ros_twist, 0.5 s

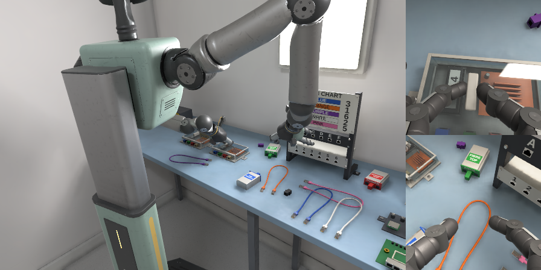R 344 -441 179, 62 35 -70, 50 -87 0, 33, tips 0 -26 145, 23 103 129, 0 25 147, -23 101 131. L 485 -120 50, 68 -13 -72, -23 -97 -4, 7, tips 0 12 144, 23 -77 145, 0 -13 147, -23 -77 145. Base. Camera -632 -690 660, 77 49 -40, 50 -86 -9

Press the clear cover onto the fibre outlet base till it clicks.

right_twist: {linear: {x: -0.001, y: 0.000, z: 0.000}, angular: {x: 0.00, y: 0.00, z: 0.00}}
right_gripper: {position: 0.033}
right_thumb: {thumb_x: 0.000, thumb_y: 0.000, thumb_z: 0.000}
right_index: {index_x: 0.000, index_y: 0.000, index_z: 0.000}
right_middle: {middle_x: 0.000, middle_y: 0.000, middle_z: 0.000}
right_ring: {ring_x: 0.000, ring_y: 0.000, ring_z: 0.000}
left_twist: {linear: {x: -0.001, y: 0.000, z: 0.014}, angular: {x: 0.00, y: 0.01, z: 0.00}}
left_gripper: {position: 0.000}
left_thumb: {thumb_x: 0.000, thumb_y: 0.000, thumb_z: 0.000}
left_index: {index_x: 0.000, index_y: 0.000, index_z: 0.000}
left_middle: {middle_x: 0.000, middle_y: -0.006, middle_z: 0.003}
left_ring: {ring_x: 0.000, ring_y: 0.000, ring_z: 0.000}
cmd_vel: {linear: {x: 0.000, y: 0.000}, angular: {z: 0.000}}
